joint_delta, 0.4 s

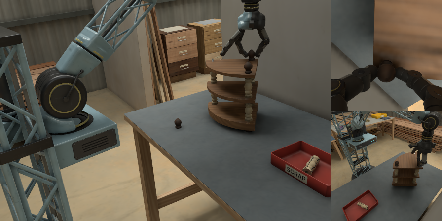R joints 8 46 15 63 -11 73 -123, 898 -1 294, 0 1 -100, -64 77 1, 26, tips 0 -26 175, 30 119 162, 0 23 177, -30 118 163. Torso joints 475. Base. Camera -215 -1014 684, 49 78 -39, 82 -57 -10

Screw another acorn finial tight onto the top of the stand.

R456492412503568492897485t500513496i500488509m500481493r500490507 B500500500
